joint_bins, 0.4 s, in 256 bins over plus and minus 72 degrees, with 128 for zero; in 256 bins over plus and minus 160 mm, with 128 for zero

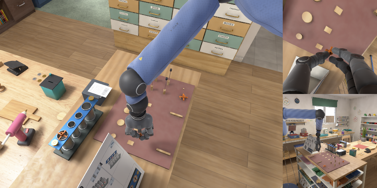R joints 92 26 -122 110 -64 -9 -53, 635 -110 100, -1 -6 -100, -70 -71 5, 2, tips 0 -13 177, 15 15 178, -15 8 176. Torso joints 943. Base. Camera 366 212 909, 41 -49 -77, -75 -66 2

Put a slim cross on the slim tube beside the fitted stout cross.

132 118 136 111 121 142 130 0 128 128 128 128 128 128 128 128 128 128 128 128 128
